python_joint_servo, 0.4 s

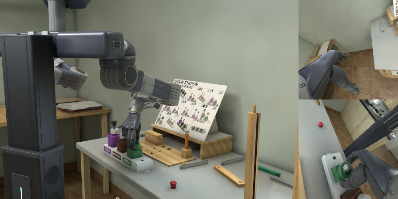R joints 10 71 -90 57 98 -108 -140, 429 -76 103, -1 0 -100, -99 -17 1, 64, tips 15 7 124, 24 86 125, 7 86 126, -10 40 66, -21 39 60. L joints 3 80 61 78 -37 -102 -63, 543 459 328, 0 0 -100, -100 0 0, 96, tips 15 12 123, 21 -106 124, 4 -106 125, -13 -107 122, -28 -104 102. Torso joints 640. Base. Camera -867 -786 564, 89 43 -17, 44 -90 0
right.servo_j([0.174, 1.234, -1.579, 0.998, 1.702, -1.887, -2.436])
right.gripper.move(0.064)
right.move_thumb(0.015, 0.007, 0.124)
right.move_index(0.024, 0.086, 0.125)
right.move_middle(0.007, 0.086, 0.126)
right.move_ring(-0.010, 0.040, 0.066)
right.move_little(-0.021, 0.039, 0.060)
left.servo_j([0.055, 1.405, 1.066, 1.368, -0.638, -1.779, -1.098])
left.gripper.move(0.096)
left.move_thumb(0.015, 0.012, 0.123)
left.move_index(0.021, -0.106, 0.124)
left.move_middle(0.004, -0.106, 0.125)
left.move_ring(-0.013, -0.107, 0.122)
left.move_little(-0.028, -0.104, 0.102)
torso.move(0.640)
base.move(0.000, 0.000, 0.000)

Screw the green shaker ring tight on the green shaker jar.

right.servo_j([0.166, 1.235, -1.583, 0.997, 1.694, -1.891, -2.439])
right.gripper.move(0.059)
right.move_thumb(0.015, 0.010, 0.124)
right.move_index(0.024, 0.082, 0.125)
right.move_middle(0.007, 0.082, 0.126)
left.servo_j([0.056, 1.405, 1.066, 1.367, -0.638, -1.779, -1.098])
